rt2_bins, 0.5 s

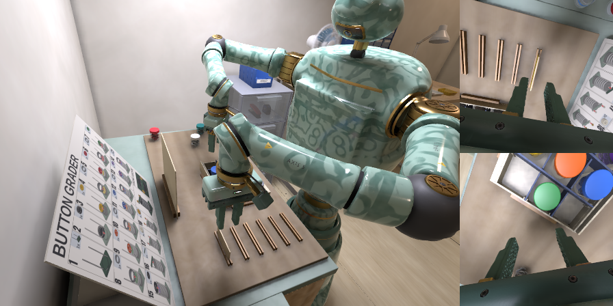R 396 -204 89, 0 1 -100, 76 65 1, 58. L 532 157 129, 0 0 -100, 100 -7 0, 26. Base. Camera 729 470 552, -42 -72 -55, -89 45 9

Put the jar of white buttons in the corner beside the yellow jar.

0 146 43 128 128 128 128 121 128 128 128 128 128 128 195 128 128 128
